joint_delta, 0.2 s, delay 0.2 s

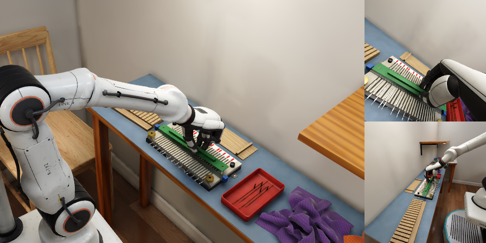R joints -1 -16 135 -6 22 -8, 530 23 65, 9 -4 -100, 99 6 9, 6, tips 21 52 176, 33 79 178, 9 80 177, -14 60 80, -31 60 73. Torso joints 339. Base. Camera -181 -648 936, 53 57 -62, 77 -63 8

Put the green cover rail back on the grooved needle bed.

R503504504511491493494t504523491i497488495m499489495r500500500l501500500 B500500500
